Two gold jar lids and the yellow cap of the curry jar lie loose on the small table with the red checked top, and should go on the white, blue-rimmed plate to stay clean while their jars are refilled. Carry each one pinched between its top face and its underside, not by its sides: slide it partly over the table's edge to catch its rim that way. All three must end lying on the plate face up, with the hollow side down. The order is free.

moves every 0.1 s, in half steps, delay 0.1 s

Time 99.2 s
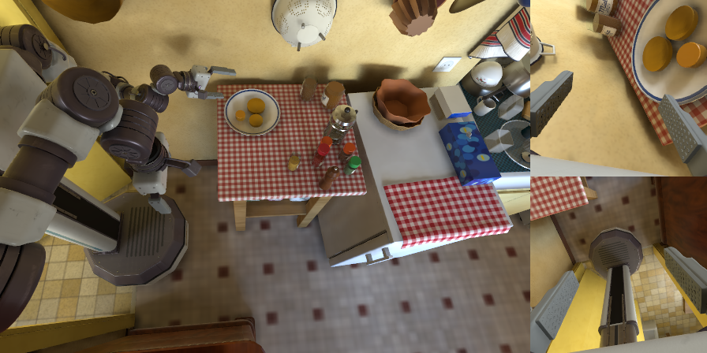C567 R456656311500600500507500400104e430582256 L483711433582544535459590482104e378720427

hold
hold
hold
L498498500
hold
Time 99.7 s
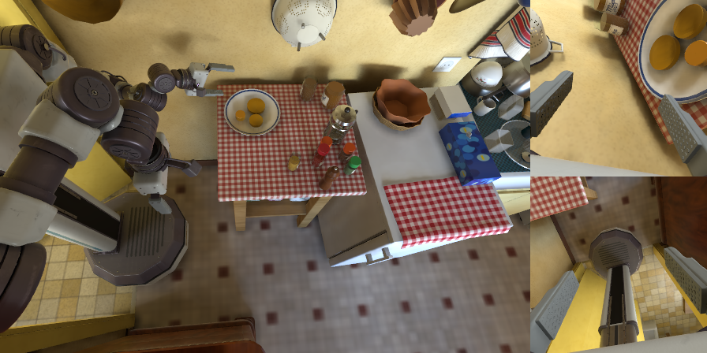C567 R456656310500600500507500400104e430582256 L483709434583542536462591482104e377720427

hold
hold
hold
hold
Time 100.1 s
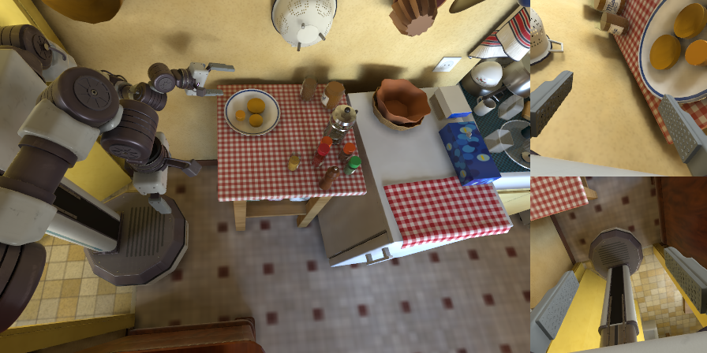C567 R456656310500600500507500400104e430582256 L483709435583542536462591482104e377720428

hold
hold
hold
hold
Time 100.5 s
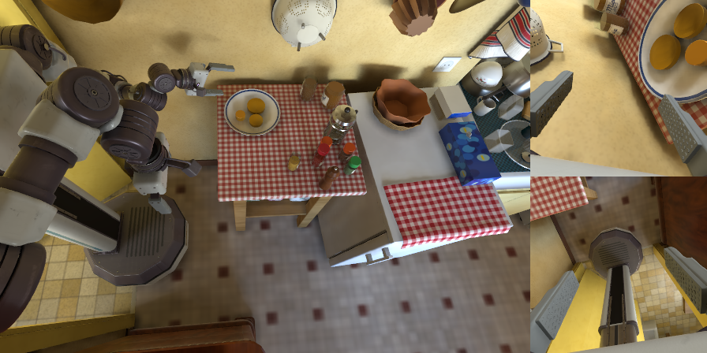C567 R456656310500600500507500400104e430582256 L483709434583542536462591482104e377720428

done
